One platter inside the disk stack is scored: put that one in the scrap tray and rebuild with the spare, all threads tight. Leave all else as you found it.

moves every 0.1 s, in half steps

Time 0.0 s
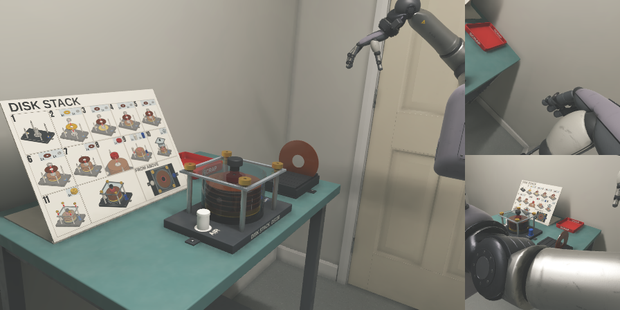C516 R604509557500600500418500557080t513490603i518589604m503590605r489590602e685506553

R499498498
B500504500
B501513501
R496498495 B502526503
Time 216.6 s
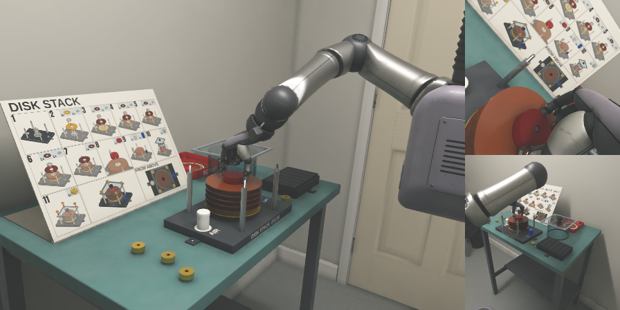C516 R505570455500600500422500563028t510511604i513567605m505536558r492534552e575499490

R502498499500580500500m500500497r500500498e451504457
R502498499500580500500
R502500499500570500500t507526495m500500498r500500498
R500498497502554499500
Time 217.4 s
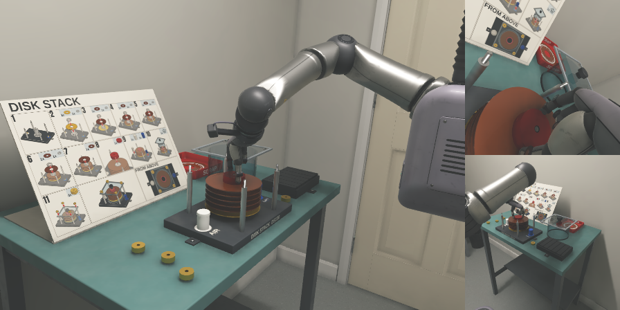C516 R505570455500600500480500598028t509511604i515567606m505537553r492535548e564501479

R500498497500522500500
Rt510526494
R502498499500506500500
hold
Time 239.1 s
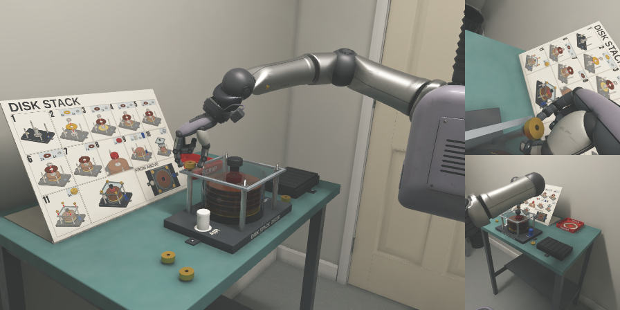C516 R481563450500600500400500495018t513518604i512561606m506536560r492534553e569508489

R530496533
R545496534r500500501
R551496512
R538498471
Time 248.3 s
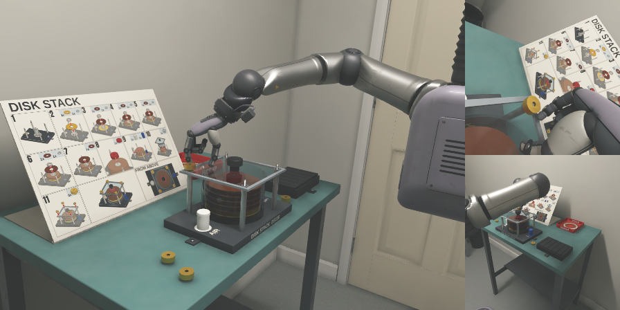C516 R486564455500600500400500495019t513517604i513562605m506536562r492534555e575508493

R527498440i500498500e494492492
R498500424
R474500432i501502501
R451502482i500505501
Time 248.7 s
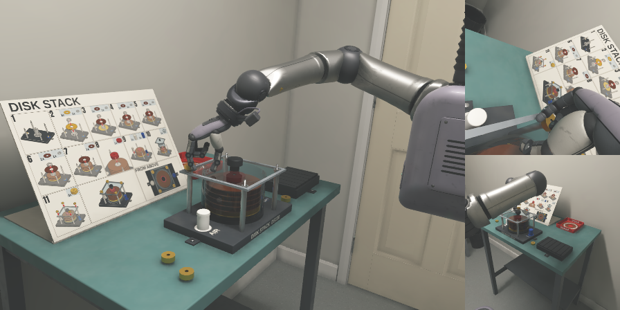C516 R487563444500600500400500495018t513517604i513560605m506536562r492534555e572507490

R446500528
R463500540i500501500
hold
Ri500499500
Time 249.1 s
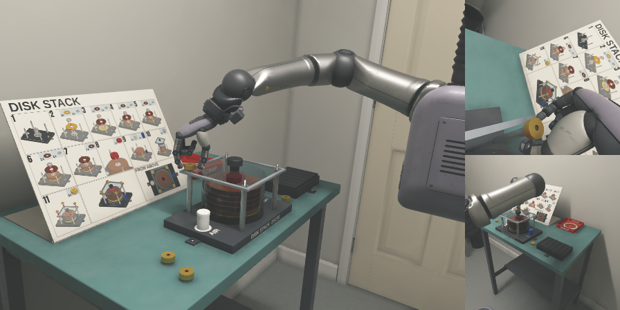C516 R481564450500600500400500495019t513518604i513562606m506536562r492534555e569509488

R500498497
hold
Rt500504500i500495500
Rt500505500i500494500
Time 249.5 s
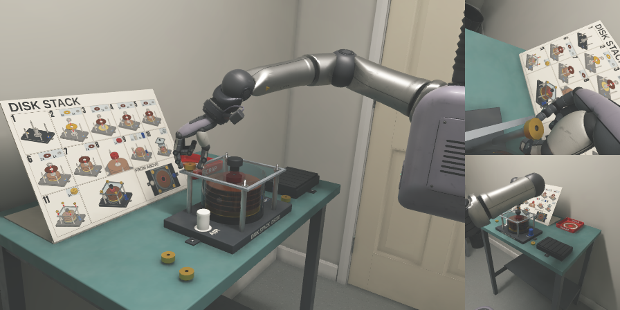C516 R481564449500600500400500495016t513519604i513559606m506536562r492534555e569509488

Ri500494500
Rt500504500i500498500
Rt500503499i500494498
Rt501513496i502484495m500500498r500500498
Rt502521493i504476491m500500497
Rt502524491i505474489r500500497
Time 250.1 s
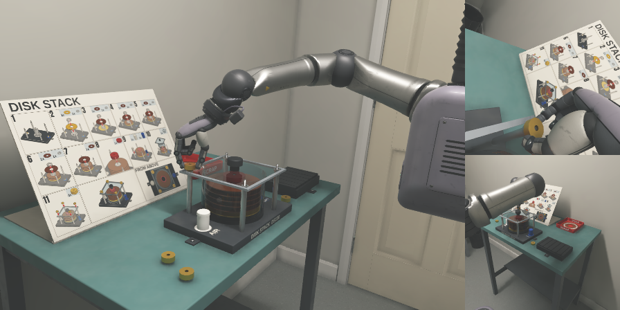C516 R480564450500600500400500495010t513523604i513555605m506536560r492534554e569509488

R502498496500502500500m500500497
R502498496500518500500m500500497r500500498
R502498499500538500500t502520493i504478492r500500498
R502498499500556500500t501513497i502485496m500500497r500500498
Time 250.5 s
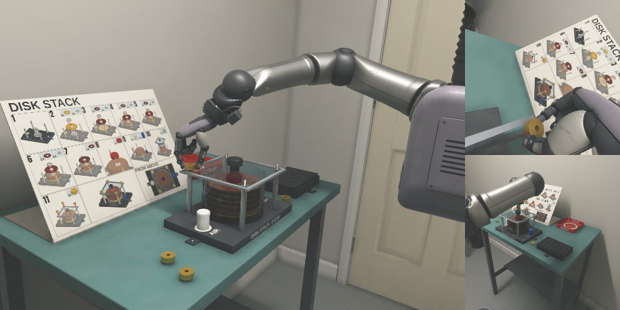C516 R480564449500600500400500505009t512523604i513555605m506536557r492534551e568508487

R502496499500564500500t502509498i502488497r500500498
R500498497500568500500m500500497r500500498
R502498499500568500500t504512497i502487496r500501498
R502498499500568500500t504511497i501488496m500501498r500501498
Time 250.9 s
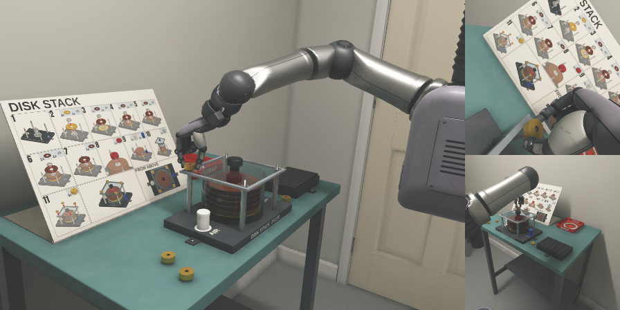C516 R480564450500600500410500543010t511522604i513554606m506536554r492534549e564504481

R503498498500568500500e469498456
R500498497502568499500r500501499
R500498497502568499500t504511497i501489497
R502498496500568500500
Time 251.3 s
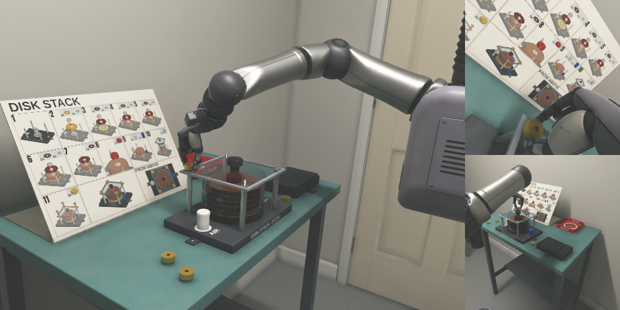C516 R480564450500600500435500576011t511522604i513554605m506537553r492536547e559504472

R503498498500568500500
R503498498500568500500r500501499
R503498498500564500500t505513497i502487496
R503498498500544500500t506516496i503484495
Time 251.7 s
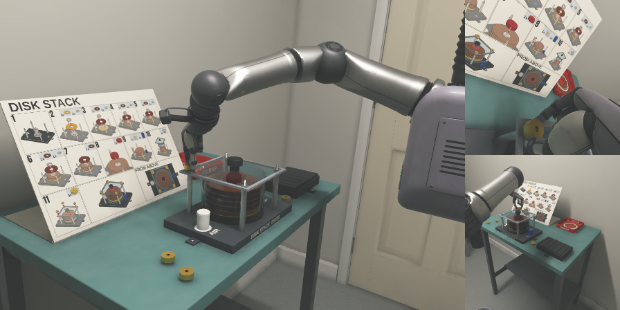C516 R480564449500600499472501596010t510523604i513554605m506537553r492536547e554506463

Rt507518494i503482493
Rt507520493i503479492
Rt508523492i503477491
Rt508524491i503477490
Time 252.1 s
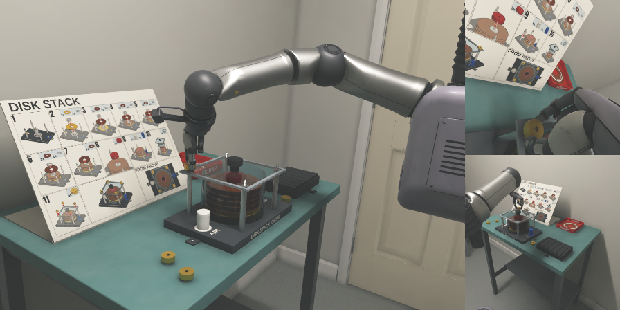C516 R480564450500600499481501598010t510523604i513554605m506537553r492537546e552507461

Rt507518494i503482493
Rt502506498i501494498
R500498497t500499500i499501500
Rt499497500i499502500
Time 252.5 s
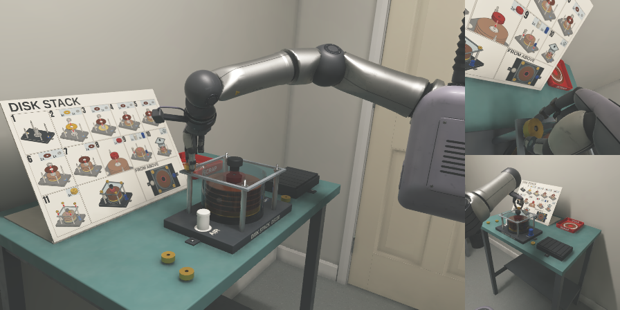C516 R481564449500600499480500598011t510523604i514555605m506537553r492537546e552507461

Rt500497500i499503500
Rt500496500i499504500
Rt502496501i499505500m500499504r500499504
Rm500500505
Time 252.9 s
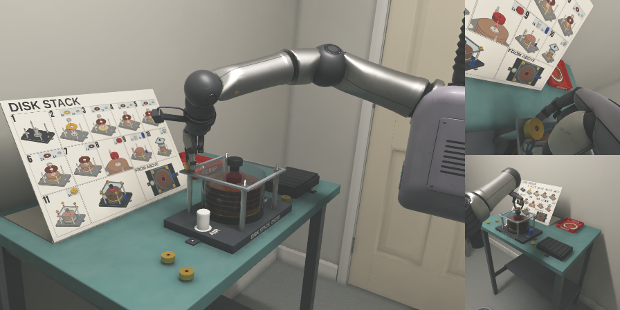C516 R481564449500600499481501598017t510519604i513560606m506537553r492536547e552507461

Rt502499501i499502500m499500506r500499504
Rt502500500m499500505r500499504
R502496499m500500504r500499504
R502484499m500499503r500499504
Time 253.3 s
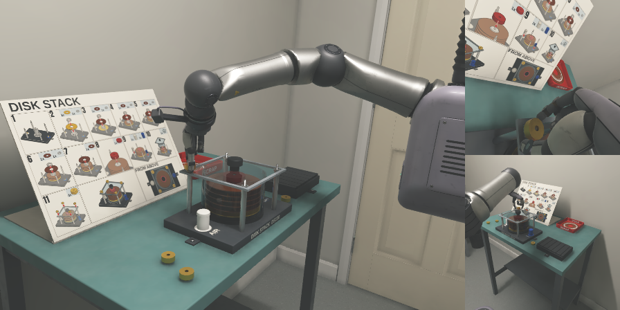C516 R481564449500600499481501598019t512518605i513562606m505537560r492535553e552507461

R502468499m500500502r500499503
R502444499
R501430492501496502500
R506450461503476500500
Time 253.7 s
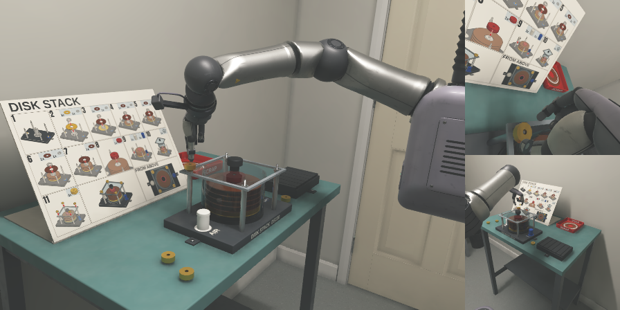C516 R481556449500600499480500598019t513518604i513562606m505536562r492534555e553503460

R509488426502454499500
R512528399500436500500
R512550389500430500500
R513562388500428500500
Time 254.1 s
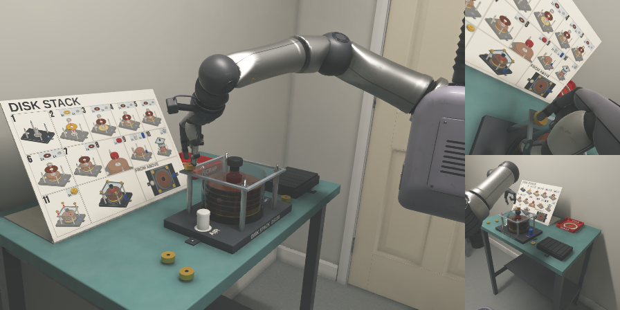C516 R482557434500600500449500586019t513518604i513562606m505536562r492534556e554501460

R513564388500428500500
R512564386500426500500
R512564386497426500500
R513564388499426498500
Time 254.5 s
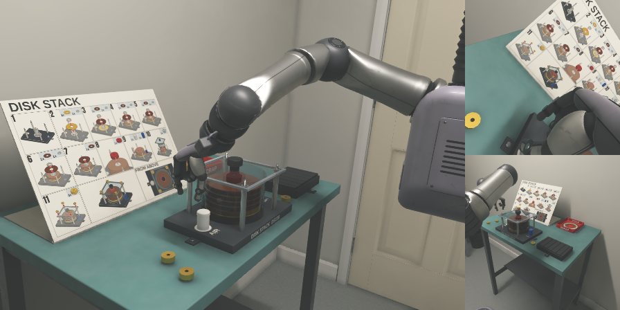C516 R484569414500600501417500555019t513518604i513562606m505536562r492534556e552505457

R513564390498430501500
R512564399500434500500
R510562413498444501500
R507554442498462501500
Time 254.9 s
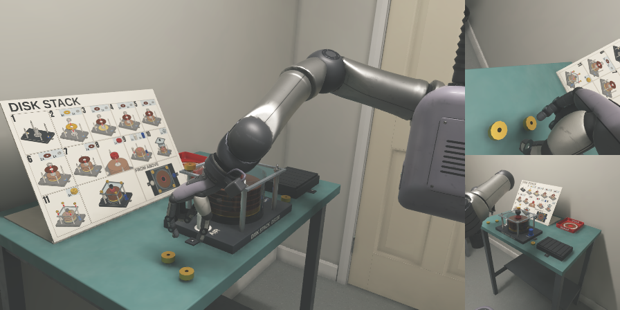C516 R486581396500600501401500517019t513518604i513562606m505536562r492534556e549511452

R504546469
R503528490500494500500
hold
hold
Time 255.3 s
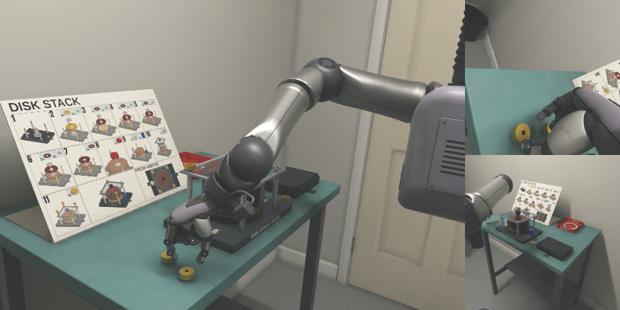C516 R487587392500600500400500509019t513518604i513562606m505536562r492534556e548514450

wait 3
R500498500
hold
hold
R498506501i500499500
R498514501
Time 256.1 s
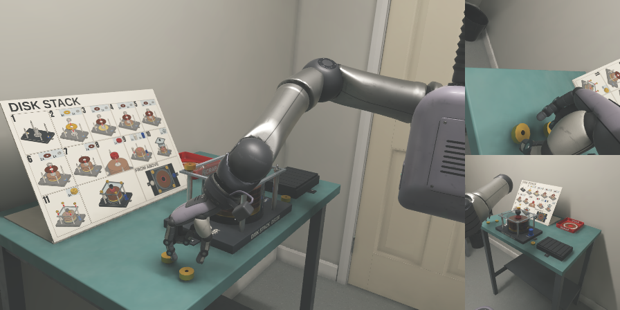C516 R487587392500600500400500509019t513518604i513562606m505536562r492534556e548514450

R498526501e496524501
R500534500e496538508
R500532500e496540508
R502526499e498534507
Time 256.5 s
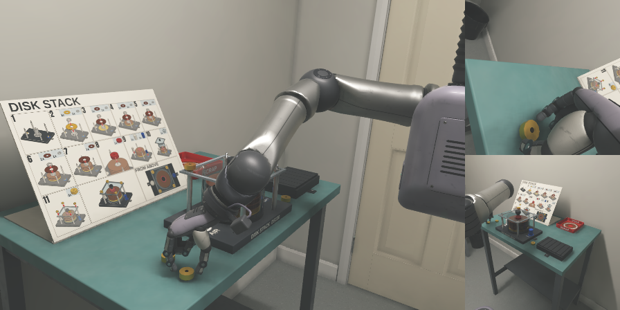C516 R486593392500600500400500509018t513518604i513561606m505536562r492534556e547520451

R502514499
hold
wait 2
Rt500505500i500494500
hold
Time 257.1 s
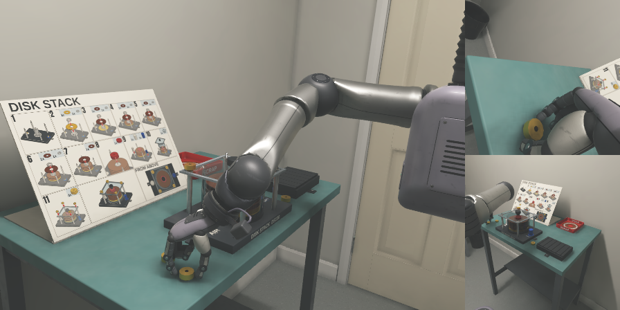C516 R487594392500600500400500509017t513518604i513560606m505536562r492534556e547522451

Ri500494500
Rt500504500i500494500
Rt500502499i500496499
Rt500508498i501491497m500500499r500500499
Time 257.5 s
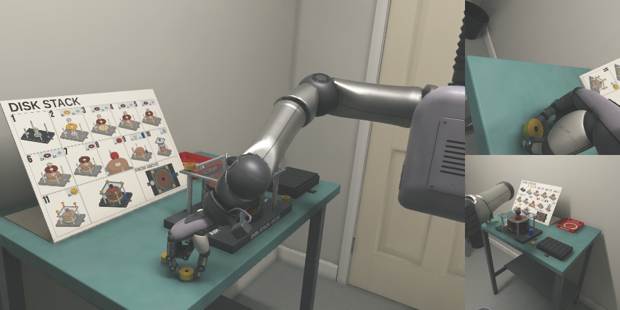C516 R487594392500600500400500509012t513521605i512555606m505536562r492534556e547522451

Rt501513496i502487495m500500497r500500497
Rt501515496i502486496
R500490500m500500497
R500476500i502487496m500500497r500500498
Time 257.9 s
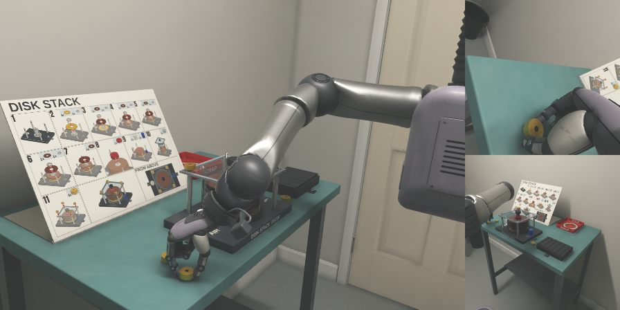C516 R487594392500600500400500509010t513522604i513554605m505537559r492534553e547522451

R500450500r500500498
R502420499m500500497r500500498
R502392499
R503370500m500500498r500500498
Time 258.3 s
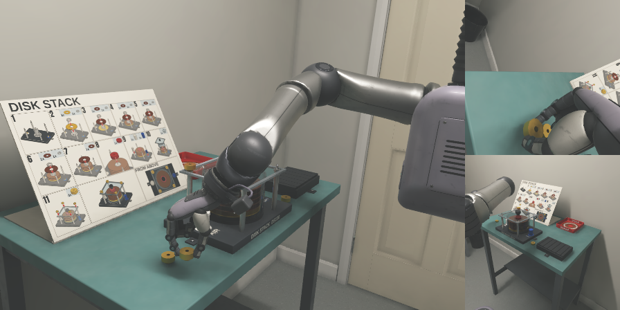C516 R486582392500600500400500509010t513522604i513554605m505537556r492534551e548515453

R511364514500504500500m500500498r500500498
R525368534500514500500
R542392563500526500500e536440555
R561428589500538500500m500501498r500501499
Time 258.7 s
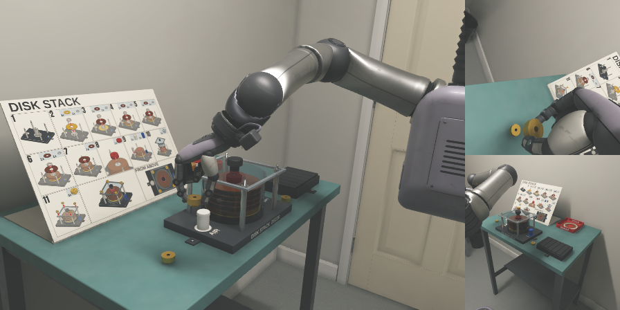C516 R490559398500600500401500516010t513522604i513554605m505537554r492534549e553503458

R574462609500544500500
R580482620500550500500
R582492623499552498500
R582494623500552497500r500501499
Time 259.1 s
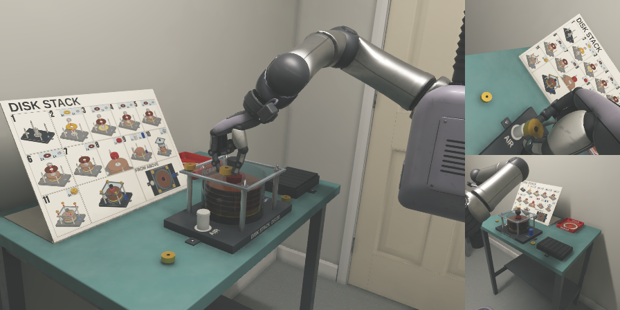C516 R503554418499600499410499543011t513522604i513554605m505538552r492535548e563496473

R582496623500552497500
R582496623502552499500e572492573
R582496623502552499500e578498571
R581496622502552499500e584502569
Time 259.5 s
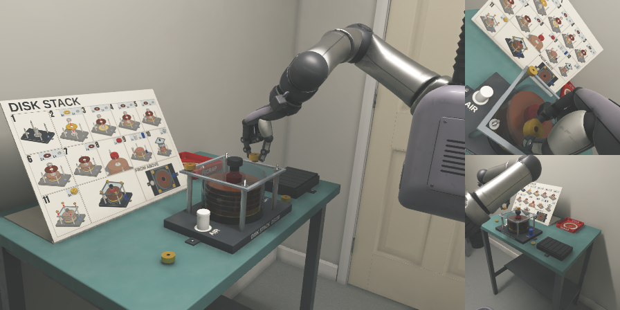C516 R517553440499600500427500569011t513522604i513554605m505538552r492536547e576494487

R577502613500548497500
R567516600500542497500
R549528573502532499500
R527538540
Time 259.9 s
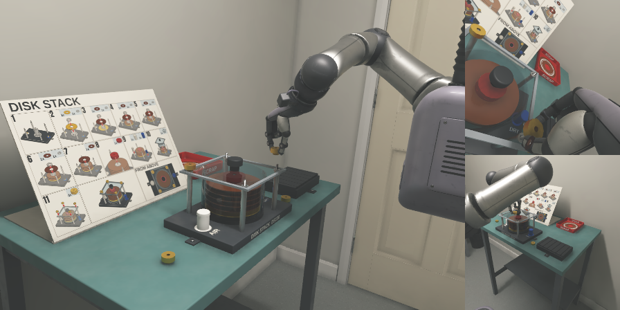C516 R528554457500600499446500584011t513522604i513554605m505538552r492536547e589496496

R510534513
hold
hold
hold
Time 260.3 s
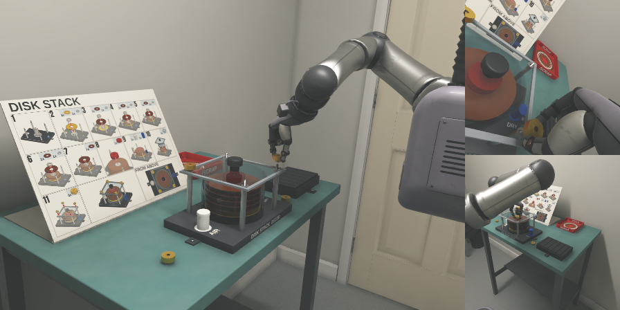C516 R530559460500600500450500587011t513522604i513554605m505538552r492536547e589497497

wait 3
R499500496
hold
R499500496
hold
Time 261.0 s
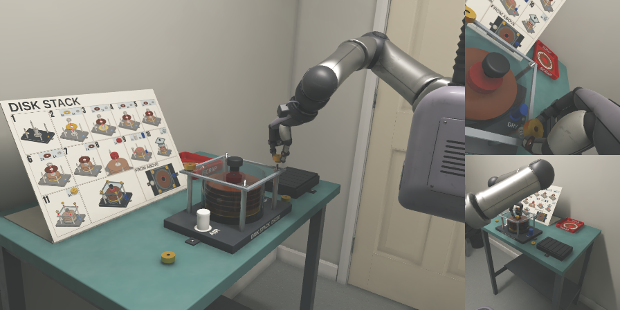C516 R530559460500600500450500587011t513522604i513554605m505538552r492536547e588497497

hold
R497500500
R498502501
R498504501
R500506500
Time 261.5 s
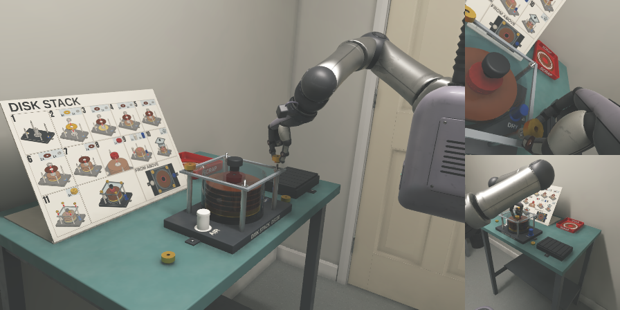C516 R530560460500600500450500587011t513522604i513554605m505538552r492536547e588497497

R499506498
R500506497
R500508497
R500510497
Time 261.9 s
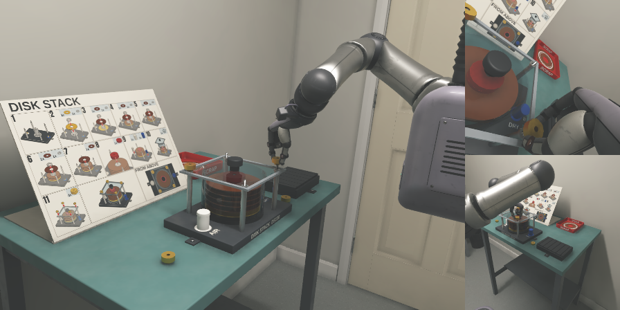C516 R530561460500600500450500587011t513522604i513554605m505538552r492536547e588498497

R500512497
R499510498
hold
hold
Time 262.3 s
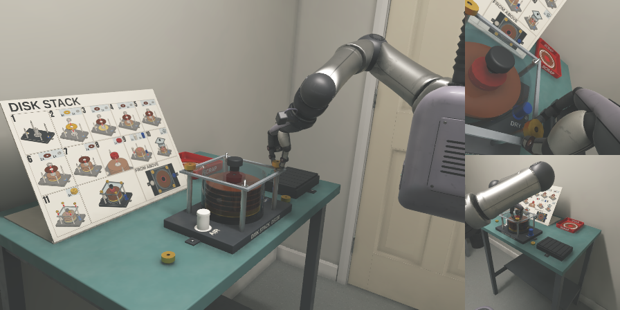C516 R530563460500600500450500587011t512522604i513554605m505538552r492536547e587499497

hold
Rt501507498i501494498
Rt500501500i500499500
Rt500498500i500501500
Rt500497500i500503500
Rt500497500i500504500
R500500497t500497500i500504500
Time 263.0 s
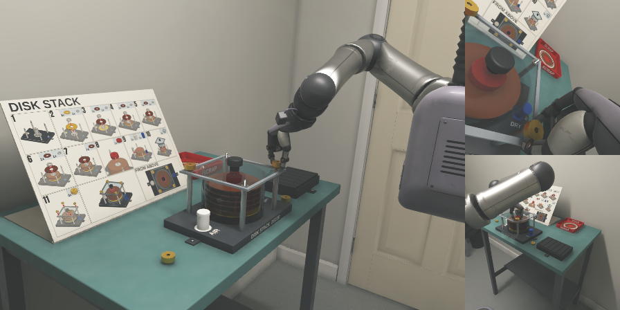C516 R530563461500600500450500587016t512519604i513557605m505538552r492536547e587499497

Ri500504500m500500502r500500501
Rt501500500m500499505r500499504
Rm500498506
Ri500501500m500499506r500499505
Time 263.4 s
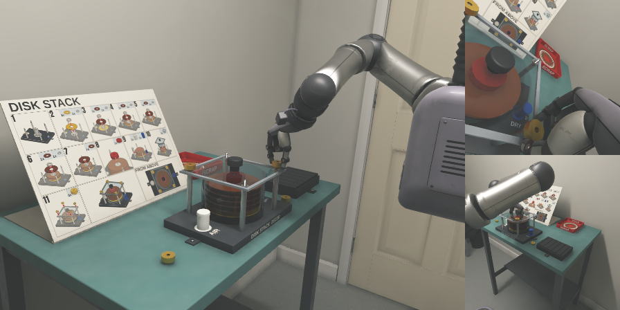C516 R530563460500600500450500587018t513517604i513560605m505537557r492535550e587499497

R516498495m500500505r500499504
R545498487r500499504
R554496472e511498504
R535498456m500500501
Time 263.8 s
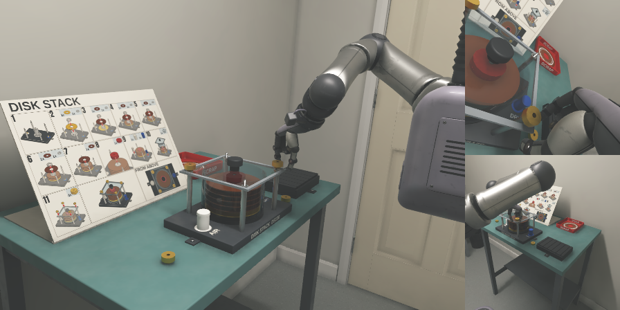C516 R534563459500600500450500587018t513518604i512562605m505536561r492534554e589498498

R494498452499500498500
R454500455
R438500477
R442504506
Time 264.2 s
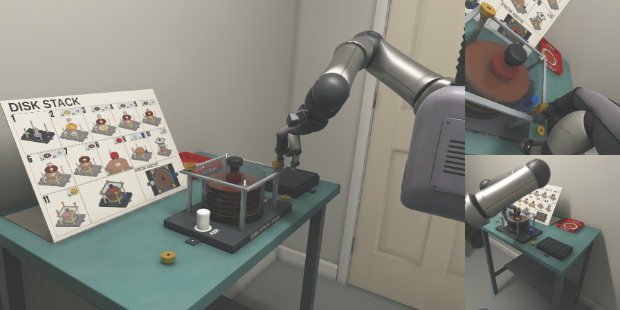C516 R533562451500600500451500587016t513518604i513557605m506536562r492534555e582497493

R478504534i500505501
R525500546
R554498532i500501500
R562498509i499499499
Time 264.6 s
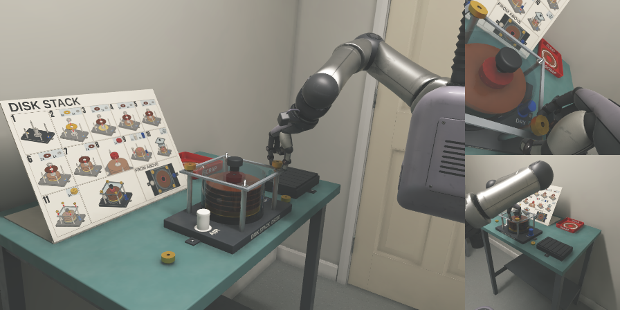C516 R532563458500600500450500587021t513518604i513567606m505536562r492534555e587498497

R542498479i499493499
R503498453i500492499
R463500453i500497500
R438500471500500500500e448502471
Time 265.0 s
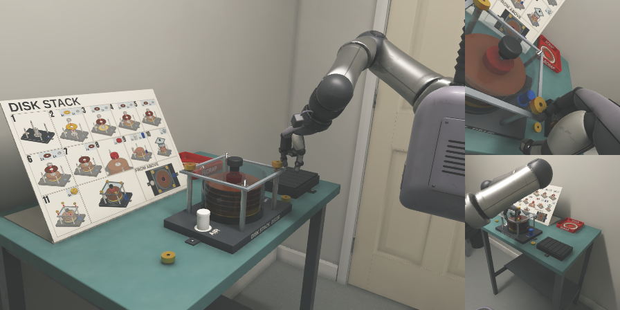C516 R536562453500600500450500587016t513518604i512557604m506536562r492534555e584497494

R443502500e474512492
R473504530i500505501
R515500544
R550498537
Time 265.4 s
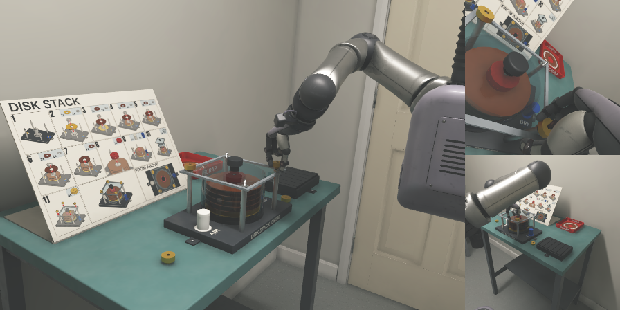C516 R529563456500600499450500587017t513518604i514560605m505536562r492534555e584498495

R561498515
R551500485
R515498459i500493499
R467500450
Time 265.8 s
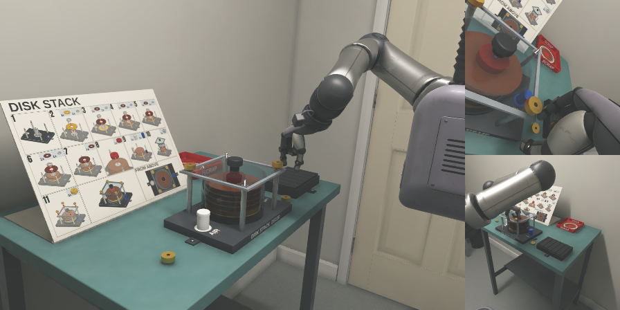C516 R538563456500600500450500587018t513518604i512562605m505536562r492534555e587498497

R442500466i500498500
R435500493
R464502525i500505501
R509500546
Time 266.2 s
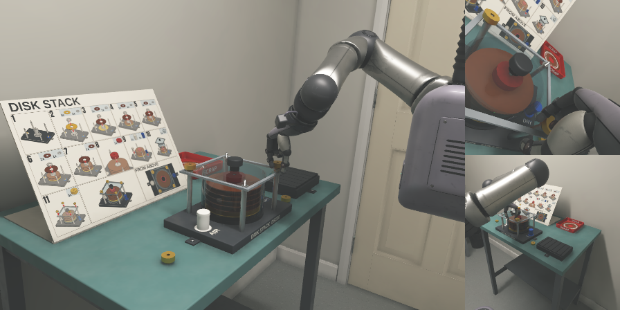C516 R528563453500600500450500587017t513518604i513560605m505536562r492534555e581497493

R546498538e554510535
R562498519
R553500491
R520498460i500492499
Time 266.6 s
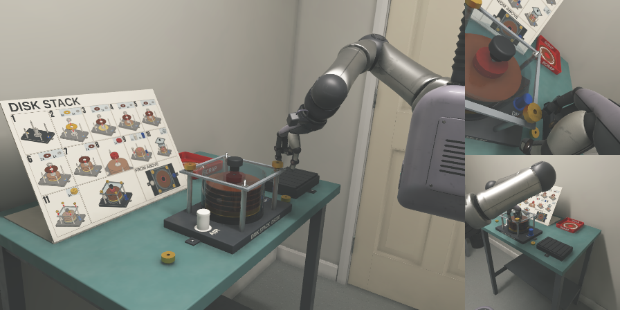C516 R536563458500600499450500587019t513518604i513564605m505536562r492534555e589498498

R479500451i500496500
R443500460
R438500487i501501501
R457502520i500505501
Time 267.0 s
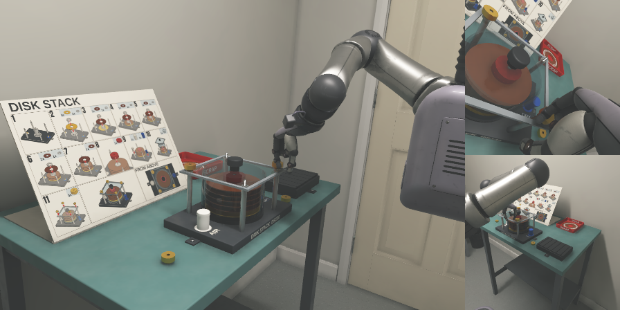C516 R531563451500600500451500587016t513518604i513558605m505536562r492534555e581497493

R498502541i500503500
R541498545
R558498524
R559500496e526502515
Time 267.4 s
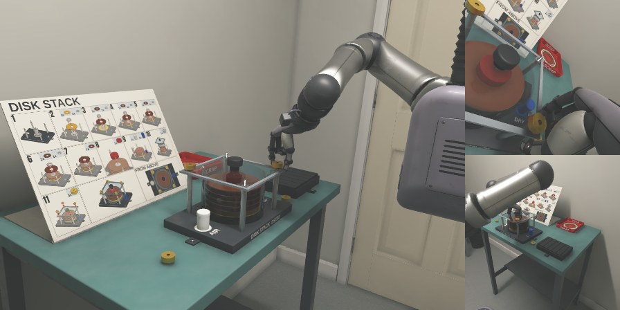C516 R533563458500600500450500587021t513518604i513567606m505536562r492534555e588498497

R529498466i499494499
R485498449i500495499
R452500459i500498500
R436500481
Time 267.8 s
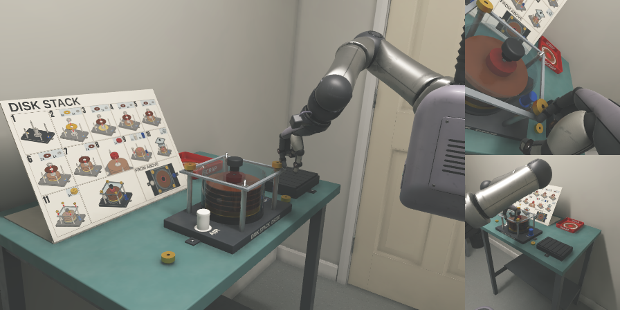C516 R535563452500600500450500587016t513518604i512557604m505536562r492534555e583497494

R450502517i500504501
R484502552i500504501
R510500557
R515498536
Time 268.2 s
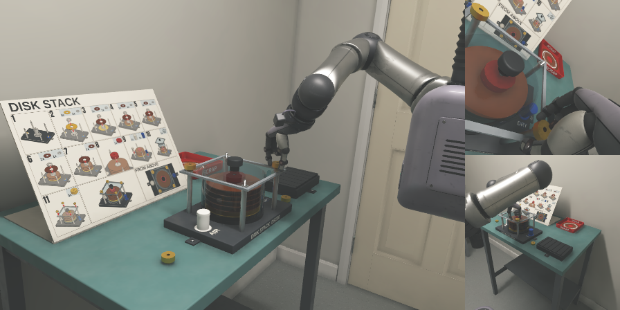C516 R529563458500600500450500587018t513518604i513561605m505536562r492534555e585498496

hold
hold
hold
hold
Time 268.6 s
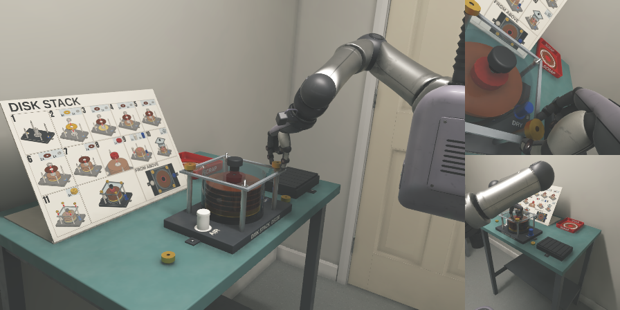C516 R530563460500600500450500587018t513518604i513561606m505536562r492534555e587498497

R530500493
R554500485
R548498467e502498499
R518498454
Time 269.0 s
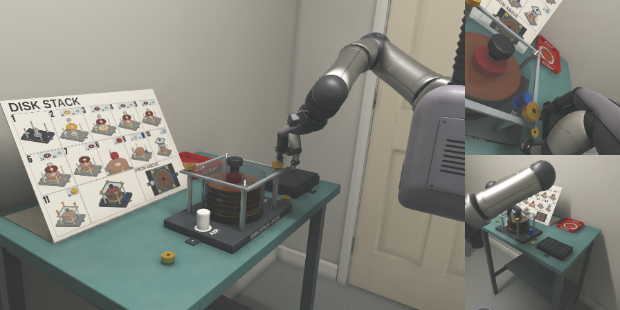C516 R537563458500600500450500587019t513518604i513562606m505536562r492534555e589498498

R473500450
R444500462i500498499
R437500489i501500500
R456502521i501504500
